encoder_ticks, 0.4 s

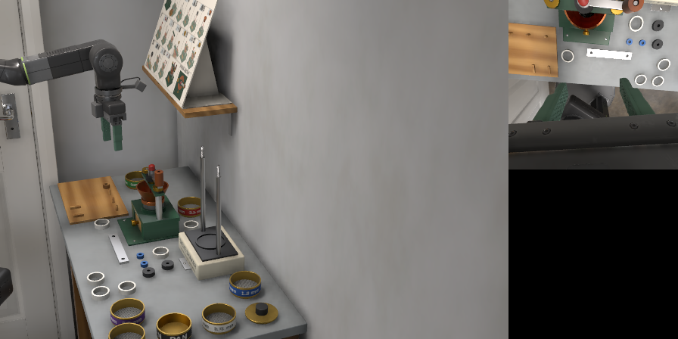R joints 58 20 60 0 99 -12, 254 -429 301, 0 0 -100, -72 -70 0, 70. Torso joints 273. Base. Camera -1303 -1129 989, 89 18 -42, 21 -98 2
2704,2276,2735,2047,3177,1915,70,273,0,0,2048

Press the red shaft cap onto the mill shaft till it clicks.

done
